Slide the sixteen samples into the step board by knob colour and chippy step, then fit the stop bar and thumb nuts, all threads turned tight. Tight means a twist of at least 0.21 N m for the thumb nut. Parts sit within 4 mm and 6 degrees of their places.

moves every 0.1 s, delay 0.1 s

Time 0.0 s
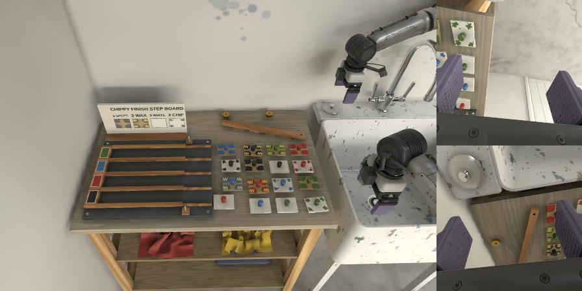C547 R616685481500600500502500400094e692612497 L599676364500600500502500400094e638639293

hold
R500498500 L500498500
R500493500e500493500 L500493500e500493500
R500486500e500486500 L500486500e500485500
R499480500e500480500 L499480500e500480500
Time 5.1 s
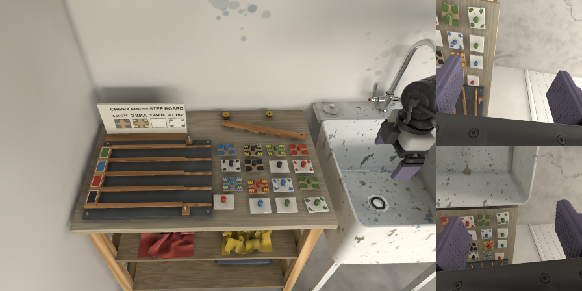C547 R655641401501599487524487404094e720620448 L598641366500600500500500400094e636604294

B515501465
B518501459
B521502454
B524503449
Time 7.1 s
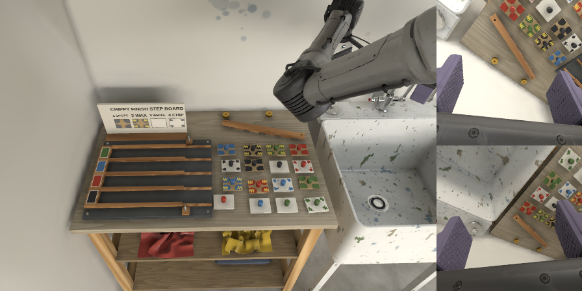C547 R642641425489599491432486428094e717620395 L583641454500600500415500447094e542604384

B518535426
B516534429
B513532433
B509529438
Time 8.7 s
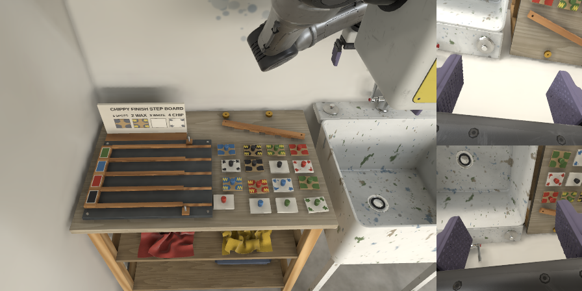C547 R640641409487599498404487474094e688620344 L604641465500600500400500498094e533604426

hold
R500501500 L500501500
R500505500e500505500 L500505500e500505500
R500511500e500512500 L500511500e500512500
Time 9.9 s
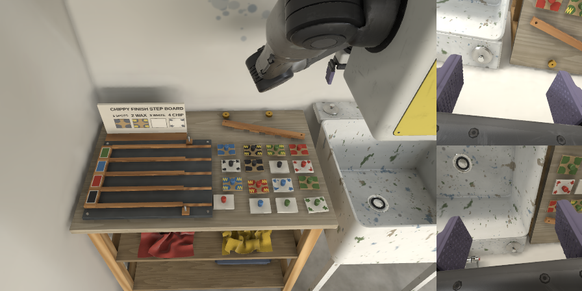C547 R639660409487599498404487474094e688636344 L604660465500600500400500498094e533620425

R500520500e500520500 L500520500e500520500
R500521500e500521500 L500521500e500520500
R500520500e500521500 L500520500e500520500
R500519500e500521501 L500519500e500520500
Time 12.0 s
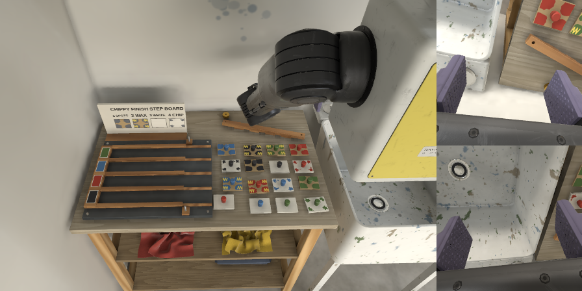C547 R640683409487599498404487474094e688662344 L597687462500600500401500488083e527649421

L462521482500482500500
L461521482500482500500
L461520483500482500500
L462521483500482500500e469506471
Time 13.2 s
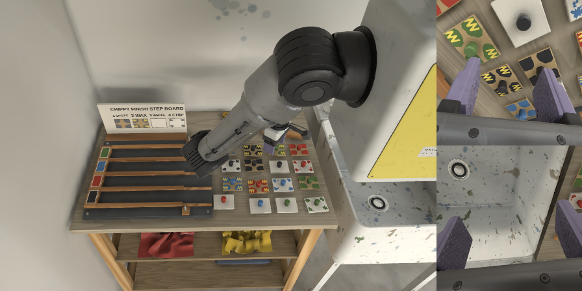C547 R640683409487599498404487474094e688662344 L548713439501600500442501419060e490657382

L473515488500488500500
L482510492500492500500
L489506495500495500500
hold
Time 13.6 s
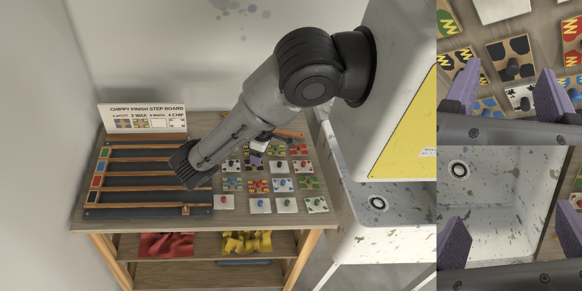C547 R639683409487599498404487474094e688662344 L536720433500600500458500409060e484655373

L499501499
L500500500500500500500
hold
L500502500500500500472
L498511501
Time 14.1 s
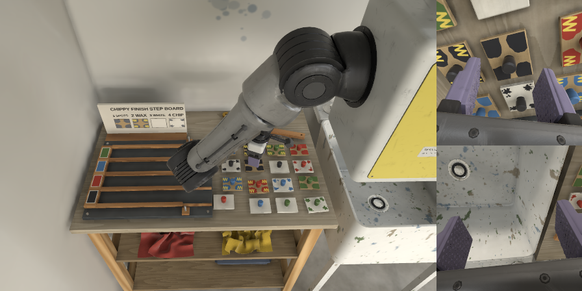C547 R640683409487599498404487474094e688662344 L534720433500600500460500408060e484655372

L496519501e503501503
L497519501
L498514501
L500508500
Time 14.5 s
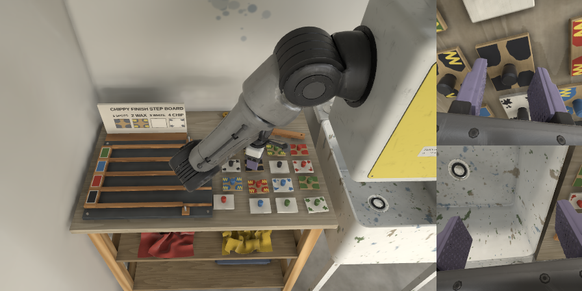C547 R639683409487599498404487474094e688662344 L533727434500600500460500408043e485655372

hold
hold
L500500500500500500468
hold
L500500500
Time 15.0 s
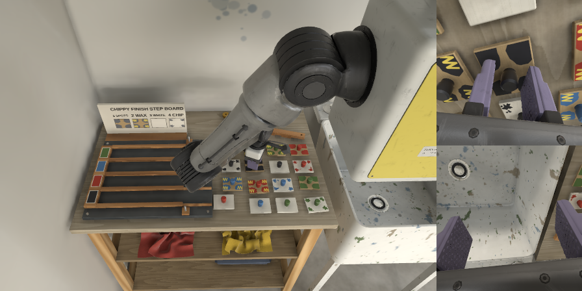C547 R640683409487599498404487474094e688662344 L533729433500600500460500408032e486656372

hold
hold
hold
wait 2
L500490500
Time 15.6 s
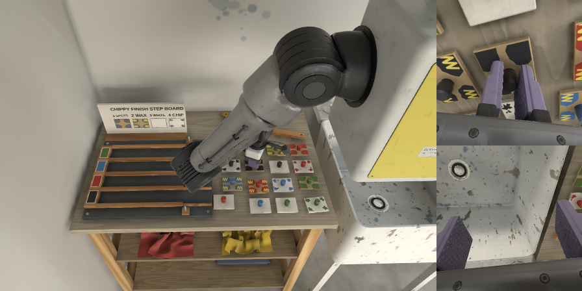C547 R640683409487599498404487474094e688662344 L533729433500600500460500408016e486656372

L499479499
L494474496
L488475491
L478485483
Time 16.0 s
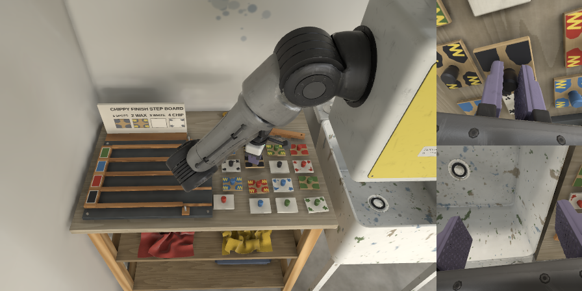C547 R640683409487599498404487474094e688662344 L532721433500600501460500408016e482654371

L468495477
L462500471
L458500468e467468477
L457500467e467464479
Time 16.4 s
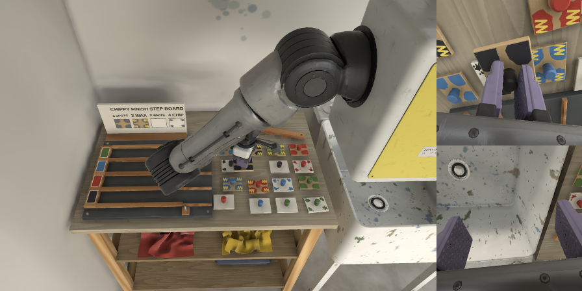C547 R640683409487599498404487474094e688662344 L520717423500600500460500408016e471645363

L457500468
L458502468
L458504468
L462507472
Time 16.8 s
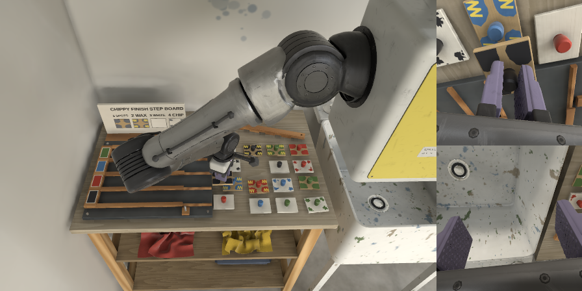C547 R640683409487599498404487474094e688662344 L501718409500600500460500408016e458629354

L470508477
L480507484
L488504490
L494502496
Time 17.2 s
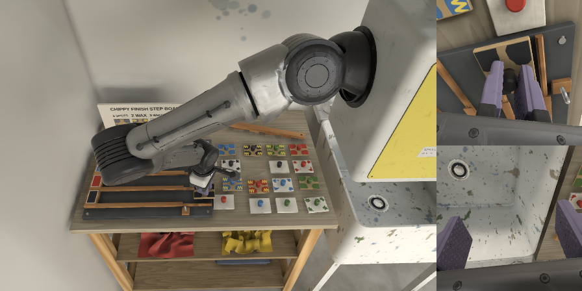C547 R640683409487599498404487474094e688662344 L488721399500600501460501408016e452619350

L498501499
hold
hold
L498507500499501500500
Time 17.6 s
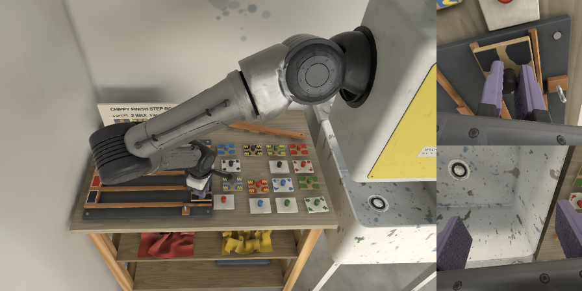C547 R640683409487599498404487474094e688662344 L486721398500600500460500408016e452618350

L495513500
L487511500
L477504500
L468500500
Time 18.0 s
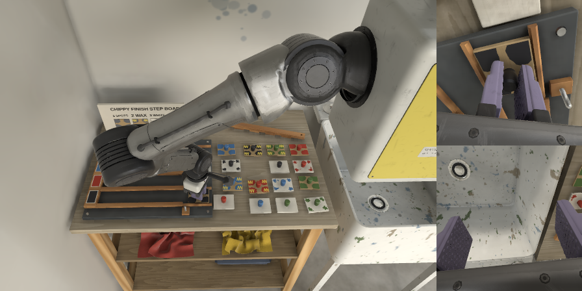C547 R640683409487599498404487474094e688662344 L482725398500600500459500409016e453620350

L463500499
L465500499
L468500499
L476500499
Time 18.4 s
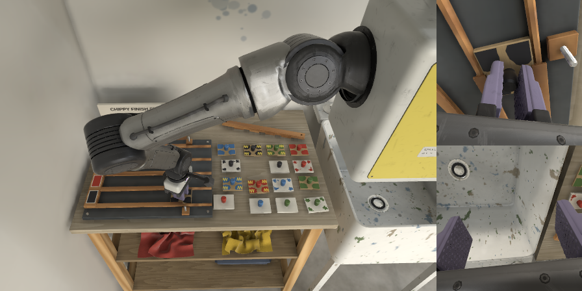C547 R640683409487599498404487474094e688662344 L467725397500600500459500409016e450614352

L486500500500500500512
L494500500
hold
hold
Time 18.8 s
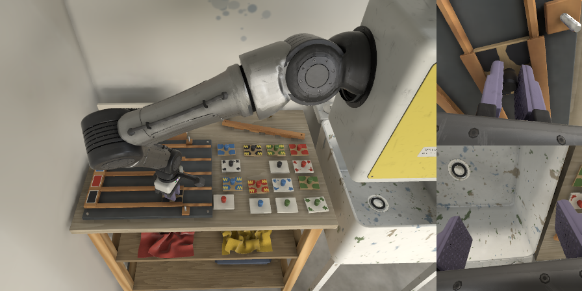C547 R640683409487599498404487474094e688662344 L461725397500600500459500409018e449611353

hold
hold
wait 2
L506492499
L514485498500500500532
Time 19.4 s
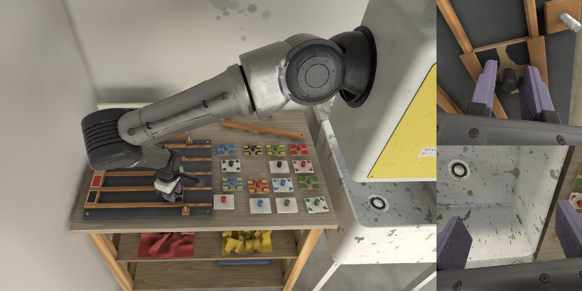C547 R640683409487599498404487474094e688662344 L462725397500600500459500409028e449611353

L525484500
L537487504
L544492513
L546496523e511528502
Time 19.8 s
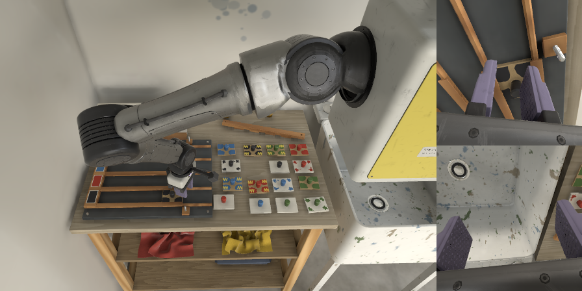C547 R639683409487599498404487474094e688662344 L474718398500600499459499409033e448609353

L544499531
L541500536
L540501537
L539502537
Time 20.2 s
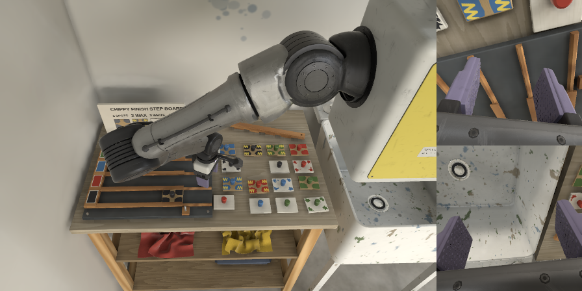C547 R640683409487599498404487474094e688662344 L493718412500600499459500409060e454624355

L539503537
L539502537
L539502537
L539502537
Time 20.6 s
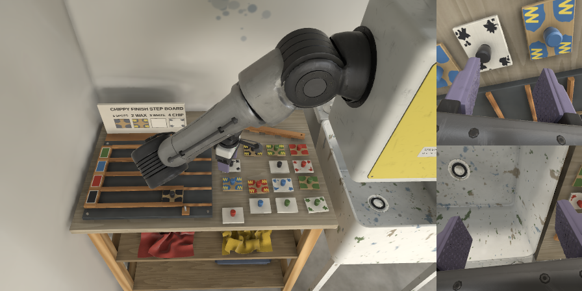C547 R640683409487599498404487474094e688662344 L510719428500600499459499409060e466640364

L539501537e532524532
L539501536501499500500e532520533
L534501533
L528501527
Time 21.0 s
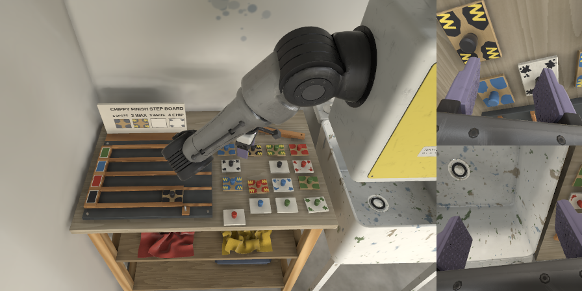C547 R640683409487599498404487474094e688662344 L527720444500600500460500408060e480651378

L520501518
L512501511
L505501505
L501500501
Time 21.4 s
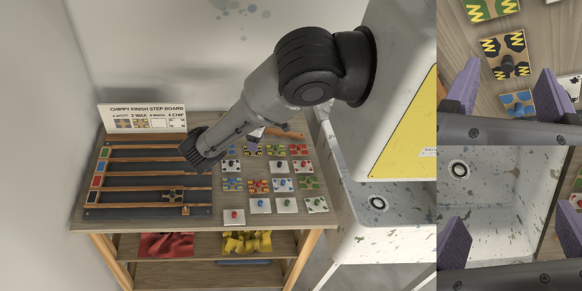C547 R640683409487599498404487474094e688662344 L535720451500600500460500408060e489655386

hold
hold
L497510501500500500472
L495520502
L496521501
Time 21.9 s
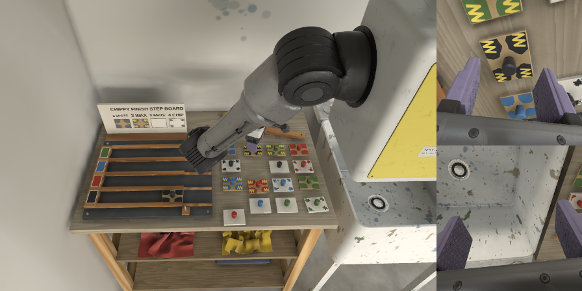C547 R640683409487599498404487474094e688662344 L534723452500600500460500408060e490656386

L498516501
L499509500
hold
hold
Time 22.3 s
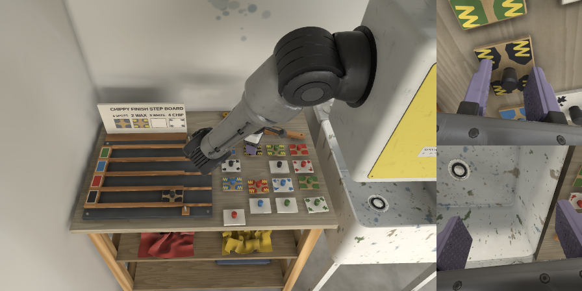C547 R640683409487599498404487474094e688662344 L533729452500600500460500408033e492657386

L500499500500501500468
hold
hold
hold
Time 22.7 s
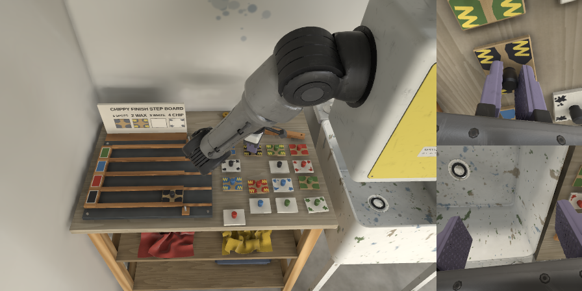C547 R640683409487599498404487474094e688662344 L533729452500600500459500409017e492657386

hold
hold
L500490500
L500480499
L495475495
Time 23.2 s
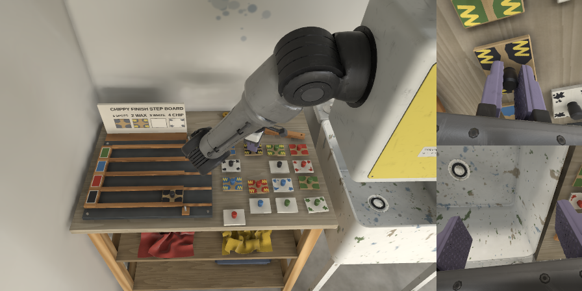C547 R640683409487599498404487474094e688662344 L533726452500600500459500409016e491657386

L489475489
L481484479e475488484
L474495470e471485476
L468500463e469483469
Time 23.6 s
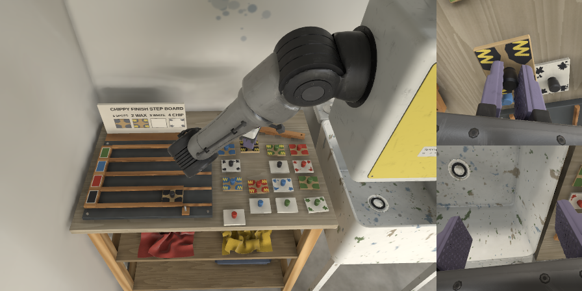C547 R640683409487599498404487474094e688662344 L527717445500600500459500409016e483653381

L465501460e468479467
L464501459
L464500459
L464500459
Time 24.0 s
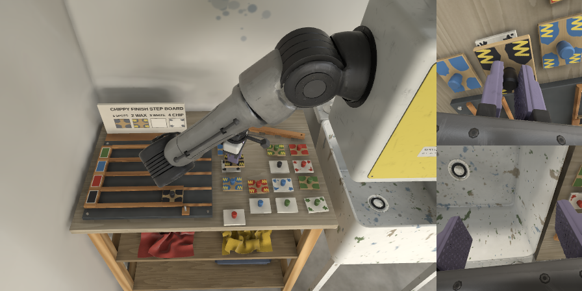C547 R640683409487599498404487474094e688662344 L512717428500600500459500409016e469644367

L464500459
L465502459
L466504461
L469506465
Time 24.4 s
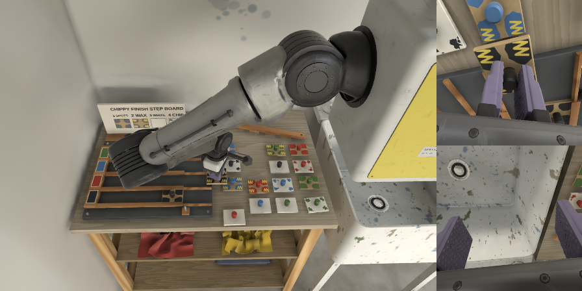C547 R640683409486599498404486474094e688662344 L496718410500600500459500409016e458629355

L474507471
L482507480
L490505488
L495502494
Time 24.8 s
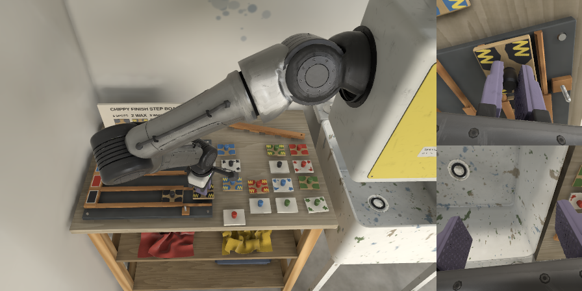C547 R640683409487599498404487474094e688662344 L487721399500600500459500409016e452619350

hold
L500500500
hold
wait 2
L497507500
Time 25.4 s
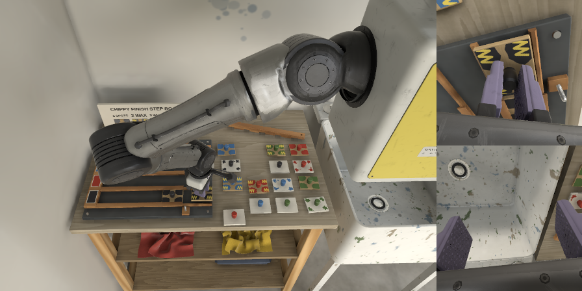C547 R640683409487599498404487474094e688662344 L486721398500600500459500409016e452618350

L494513500
L486511500
L477505500
L468501500e492485508
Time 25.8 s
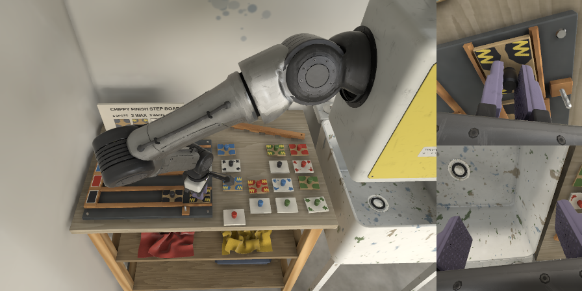C547 R640683409487599498404487474094e688662344 L483725398500600500459500409016e453620350

L463500499
L464500499
L468500499
L477500500
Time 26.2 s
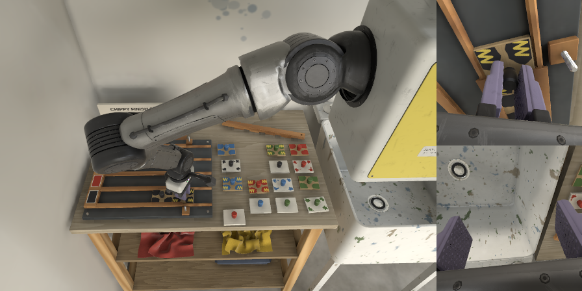C547 R639683409487599498404487474094e688662344 L468725398500600500459500409016e449613353

L486500500500500500512
L493500500
hold
hold
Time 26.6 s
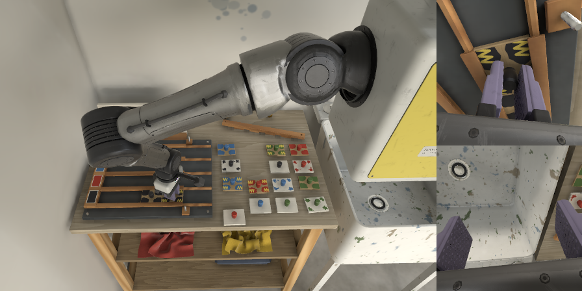C547 R640683409487599498404487474094e688662344 L461725397500600500459500409020e448611354

hold
hold
L506493498
L514486497500500500532
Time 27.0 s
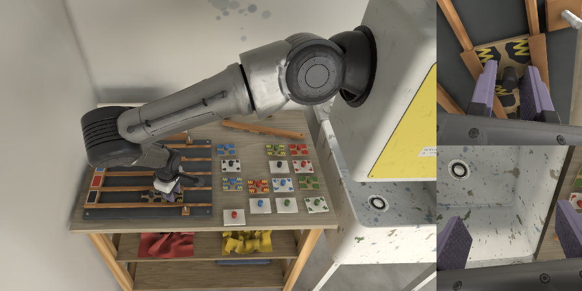C547 R640683409487599498404487474094e688662344 L461725397500600500459500409028e448611354

L525484500
L535487503
L545492507
L549496512
